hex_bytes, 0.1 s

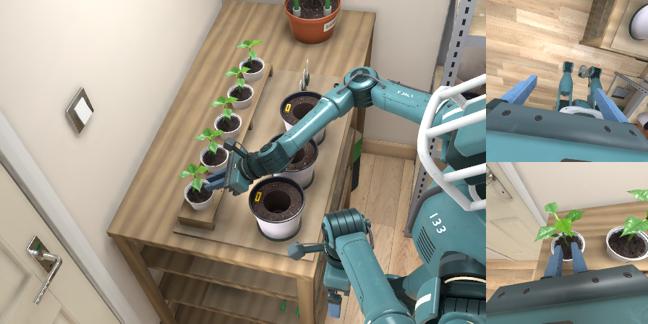R -211 1132 845, -83 54 10, 12 0 99, 18. L 85 985 467, 0 100 0, 29 0 96, 110. Base. Camera 2111, -9 78 62, 99 11 0

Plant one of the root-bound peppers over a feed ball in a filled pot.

7FE7FF873800800800D68800800800800800800000800800800
